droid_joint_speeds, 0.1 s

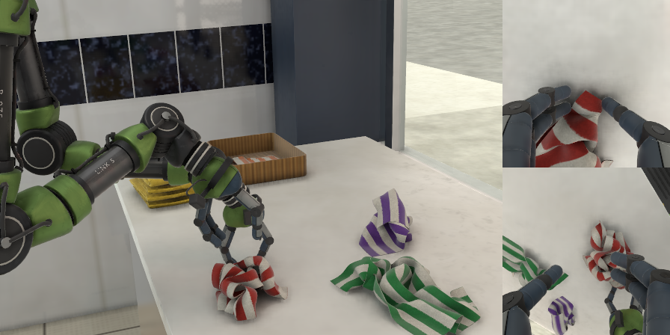R joints -31 -20 128 -46 -80 -109, 402 -141 177, 28 0 -96, -74 64 -21, 60, tips 0 -39 146, 12 38 147, -12 38 147. L joints -24 -2 89 -16 -50 -155, 482 65 16, 0 0 -100, 100 -9 0, 37, tips 0 28 145, 12 -27 146, -12 -26 146. Torso joints 751. Base. Camera 97 -1167 644, 30 90 -30, 94 -33 -5

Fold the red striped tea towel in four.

[0.01, 0.01, -0.01, 0.00, 0.00, 0.00, 0.52, 0.000, 0.000, 0.000, 0.000, 0.000, 0.000, 0.000, 0.000, 0.000, 0.00, 0.01, -0.01, 0.00, 0.00, 0.00, 0.76, 0.000, -0.012, 0.000, 0.000, 0.013, 0.000, 0.000, 0.014, 0.000, 0.000, 0.000, 0.000, 0.00]
